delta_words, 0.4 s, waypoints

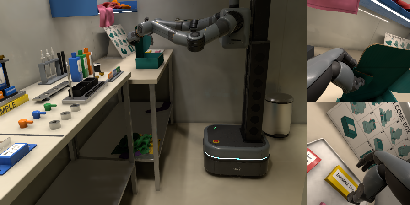R -74 302 2472, 1 97 25, -100 -1 7, 71, tips 16 3 123, 28 91 124, 6 91 125, -16 90 121. L -133 201 1850, 15 57 81, 98 2 -19, 1, tips 16 -34 123, 24 -51 124, 6 -51 124, -13 -53 120. Base. Camera 1187, -2 33 94, 100 5 0

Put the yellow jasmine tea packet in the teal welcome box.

R left 3 down 56 away 1 cw 3 open 1t500500500i500500500m500501500r500500500 L down 1 tipleft 1 close 1t502477491i499514493m500514490r500501499 B500500500
